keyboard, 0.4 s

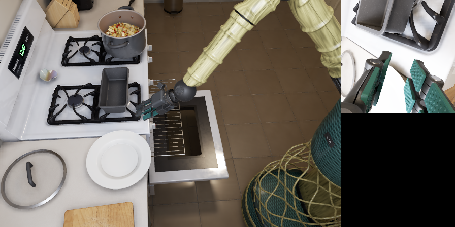R -100 900 655, -74 67 3, 67 74 6, 31. Camera 1628, 2 81 59, 100 -2 0

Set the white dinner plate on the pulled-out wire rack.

> d41 f30 s75 k1 q1 j13
